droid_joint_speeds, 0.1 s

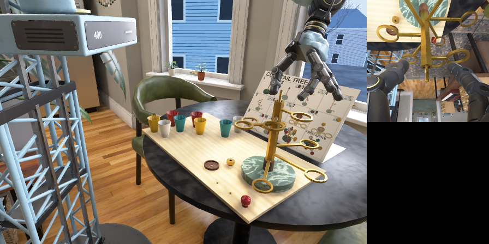R joints -51 66 -52 90 30 71 42, 683 159 311, -35 -40 -85, 67 -74 7, 68, tips 0 -46 181, 30 125 157, 0 45 182, -30 125 157. Torso joints 727. Base. Camera 452 -562 513, -11 91 -41, 99 12 -1

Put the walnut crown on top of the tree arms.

[0.00, 0.00, 0.00, 0.00, 0.00, 0.00, 0.00, 0.00, 0.000, -0.027, -0.016, 0.000, 0.000, 0.000, 0.000, 0.000, 0.000, 0.000, 0.000, 0.000, 0.000, 0.000, 0.000, 0.00]
